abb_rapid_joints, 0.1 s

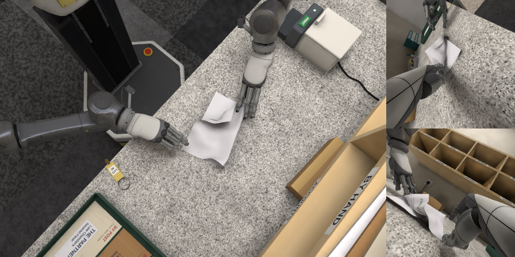R joints 1 44 -59 109 -76 -44 109, 472 -132 46, 68 20 -71, 68 19 71, 24, tips 14 23 134, 16 78 135, 7 47 80, -11 43 72. L joints 81 51 -135 107 -22 -22 82, 536 173 11, 31 22 -93, -24 96 14, 40, tips 31 -105 101, 30 -157 103, 2 -165 111, -19 -157 105. Torso joints 851. Camera 623 -233 953, -15 17 -97, 75 66 -1
T_ROB_R: MoveAbsJ [1.0,43.9,-59.2,109.2,-75.5,-43.5,109.1], vmax, fine, tool0;
T_ROB_R: g_MoveTo 23.9;
T_ROB_R: Set_thumb [14.0,22.8,134.4];
T_ROB_R: Set_index [16.5,78.5,135.3];
T_ROB_R: Set_middle [6.7,47.3,80.1];
T_ROB_R: Set_ring [-10.8,43.2,71.5];
T_ROB_L: MoveAbsJ [81.4,50.8,-135.3,107.3,-22.3,-22.2,82.4], vmax, fine, tool0;
T_ROB_L: g_MoveTo 39.8;
T_ROB_L: Set_thumb [30.5,-104.9,100.6];
T_ROB_L: Set_index [29.8,-156.7,102.6];
T_ROB_L: Set_middle [2.2,-165.3,110.6];
T_ROB_L: Set_ring [-18.8,-156.5,105.1];
Set_torso [851.2];

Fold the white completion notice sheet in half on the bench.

T_ROB_R: MoveAbsJ [1.1,43.9,-59.2,109.2,-75.4,-43.5,109.0], vmax, fine, tool0;
T_ROB_R: g_MoveTo 24.1;
T_ROB_R: Set_thumb [13.6,22.4,134.4];
T_ROB_R: Set_index [15.8,78.8,135.3];
T_ROB_R: Set_middle [6.6,47.1,79.6];
T_ROB_R: Set_ring [-10.9,43.8,70.9];
T_ROB_L: MoveAbsJ [82.9,49.5,-137.1,107.6,-20.6,-22.8,82.0], vmax, fine, tool0;
T_ROB_L: g_MoveTo 36.1;
T_ROB_L: Set_thumb [30.4,-104.4,101.1];
T_ROB_L: Set_index [26.8,-149.7,110.6];
T_ROB_L: Set_middle [12.2,-164.3,110.6];
T_ROB_L: Set_ring [-19.2,-156.1,105.4];
